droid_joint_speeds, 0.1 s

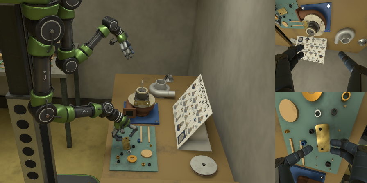R joints -37 -14 89 -42 -34 -125, 404 -41 46, 20 3 -98, -97 -16 -21, 40, tips 0 -29 130, 12 28 131, -12 28 131. L joints 39 -11 138 0 -85 -126, 411 399 355, 51 -25 -82, 19 97 -18, 92, tips 0 56 145, 12 -54 147, -12 -54 147. Torso joints 816. Base. Camera 423 -1363 1184, 2 85 -53, 100 0 4

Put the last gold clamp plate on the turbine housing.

[-0.02, 0.11, -0.37, -0.30, 0.17, 0.36, 0.68, 0.000, 0.000, 0.000, 0.000, 0.000, 0.000, 0.000, 0.000, 0.000, 0.00, 0.00, 0.00, 0.00, 0.00, 0.00, 0.27, 0.000, 0.000, 0.000, 0.000, 0.000, 0.000, 0.000, 0.000, 0.000, 0.000, 0.000, 0.000, 0.00]
